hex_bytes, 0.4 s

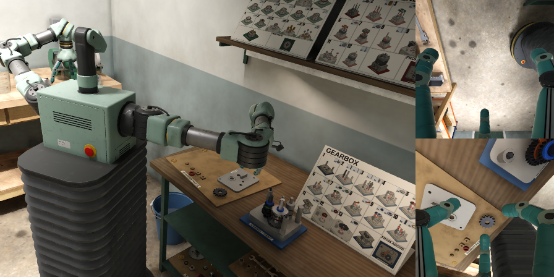R 239 676 1134, 0 100 -1, -74 -1 -68, 68, tips 0 -50 146, 32 18 139, -34 20 141. L -655 522 1629, 0 100 0, 95 0 -32, 142, tips 0 82 147, 71 -41 147, -71 -41 147. Base. Camera 842, 4 44 90, 100 -9 0

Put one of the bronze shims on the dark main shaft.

3A368E8FA80C7FE801AFE8008D47647C17E47F08497D67CE800800800800800800000800800800800800800800800800800800800
